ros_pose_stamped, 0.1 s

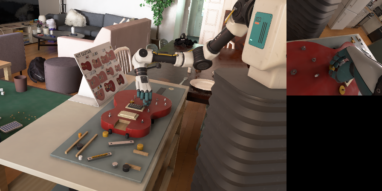R 342 -378 69, -1 0 -100, -12 99 0, 13, tips 15 32 124, 23 62 126, 6 60 125, -9 41 62, -21 40 56. Base. Camera 611 739 604, -20 -90 -40, -98 18 9
pose: {position: {x: 0.3419, y: -0.3778, z: 0.0689}, orientation: {x: 0.061, y: -0.998, z: 0.001, w: 0.004}}
gripper: {position: 0.0135}
thumb: {thumb_x: 0.0146, thumb_y: 0.0322, thumb_z: 0.1237}
index: {index_x: 0.0234, index_y: 0.0616, index_z: 0.1255}
middle: {middle_x: 0.0055, middle_y: 0.0597, middle_z: 0.1249}
ring: {ring_x: -0.0095, ring_y: 0.0406, ring_z: 0.0615}
little: {little_x: -0.0209, little_y: 0.0401, little_z: 0.0557}
base: {forward: 0.0000, left: 0.0000, turn_left: 0.000}

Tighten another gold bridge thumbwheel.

pose: {position: {x: 0.3404, y: -0.3782, z: 0.0683}, orientation: {x: -0.178, y: -0.984, z: 0.001, w: 0.000}}
gripper: {position: 0.0002}
thumb: {thumb_x: 0.0171, thumb_y: 0.0472, thumb_z: 0.1194}
index: {index_x: 0.0218, index_y: 0.0516, index_z: 0.1223}
middle: {middle_x: 0.0054, middle_y: 0.0525, middle_z: 0.1217}
ring: {ring_x: -0.0095, ring_y: 0.0406, ring_z: 0.0593}
little: {little_x: -0.0209, little_y: 0.0395, little_z: 0.0550}
